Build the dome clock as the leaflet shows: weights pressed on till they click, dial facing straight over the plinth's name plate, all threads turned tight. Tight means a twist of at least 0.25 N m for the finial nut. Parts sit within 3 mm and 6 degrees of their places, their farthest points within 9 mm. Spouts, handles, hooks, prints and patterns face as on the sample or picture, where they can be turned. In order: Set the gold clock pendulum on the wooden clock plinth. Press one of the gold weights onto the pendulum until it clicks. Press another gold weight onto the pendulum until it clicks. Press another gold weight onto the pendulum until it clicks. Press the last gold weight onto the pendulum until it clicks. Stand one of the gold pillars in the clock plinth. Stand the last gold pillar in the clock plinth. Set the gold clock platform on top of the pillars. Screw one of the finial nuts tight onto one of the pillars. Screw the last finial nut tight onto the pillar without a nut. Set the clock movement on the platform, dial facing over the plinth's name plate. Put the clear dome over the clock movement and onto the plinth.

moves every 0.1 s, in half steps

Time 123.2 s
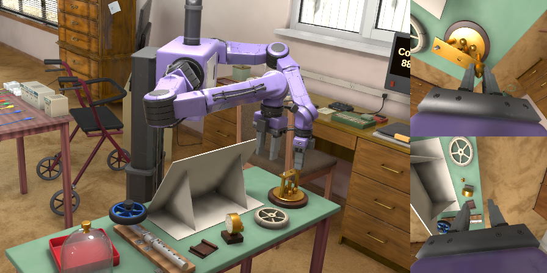C520 R555638596500600500571500430041e476597571 L602685686501600500548500588022e580591758

L498498500502548500510
L498498500502518500500
L498498500502500500500
L500498502502460500500
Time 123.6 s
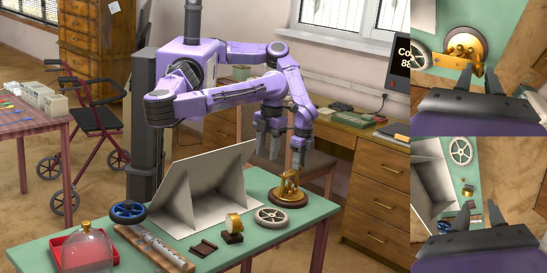C520 R555638596500600500571500430041e476597571 L601685686501600500566499575032e579591757

L500500502500418500500
R502500502 L500500502500386500500
L500500502500372498500
L500500500500368498500
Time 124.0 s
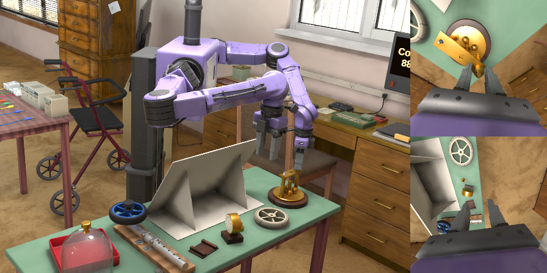C520 R556638596500600500571500430041e477596571 L601685687501600501516499599032e580592757

L500500500500368498500
L500500500500368500500
L500500500500368500500
L500500502500368500500
